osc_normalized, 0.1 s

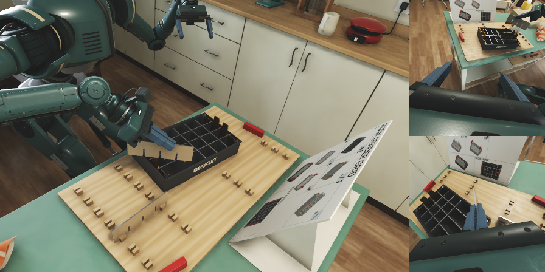R 469 -314 166, 78 17 -60, 22 -98 0, 2. L 377 256 228, 46 -69 -56, -83 -55 0, 110. Base. Camera 625 -815 633, -11 77 -63, 96 24 12

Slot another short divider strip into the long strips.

[0.011, 0.047, -0.002, 0.003, -0.005, -0.112, 1.00, 0.000, 0.000, 0.000, 0.000, 0.000, 0.000, -1.00, 0.000, 0.000, 0.000]
